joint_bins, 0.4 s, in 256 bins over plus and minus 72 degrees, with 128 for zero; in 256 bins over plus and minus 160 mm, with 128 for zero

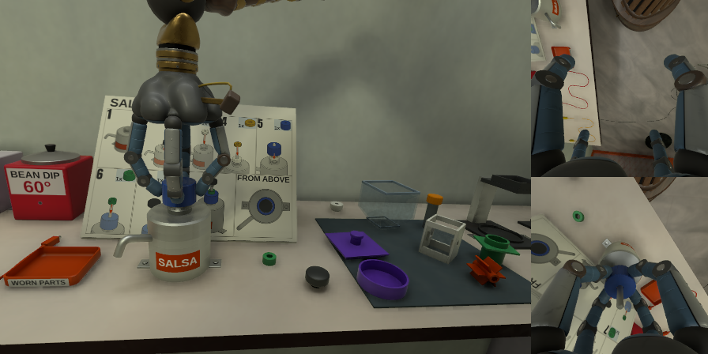R joints 8 88 -111 100 84 -69 23, 548 125 911, 0 0 -100, 33 94 0, 47, tips 0 -32 178, 34 0 178, 0 35 178, -33 0 178. L joints -69 -64 101 145 82 -113 53, 339 480 1086, 8 -3 -100, -91 -40 -6, 195, tips 0 110 179, 110 0 179, 0 -110 179, -110 0 179. Torso joints 396. Base. Camera 103 217 1062, 83 -48 -28, -48 -87 7

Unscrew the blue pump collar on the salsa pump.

127 131 126 128 131 130 55 41 128 128 128 128 128 128 128 128 128 128 128 128 127 127 129 128 129 128 129 255 128 128 128 128 128 128 128 128 128 128 128 128 124 128 128 128
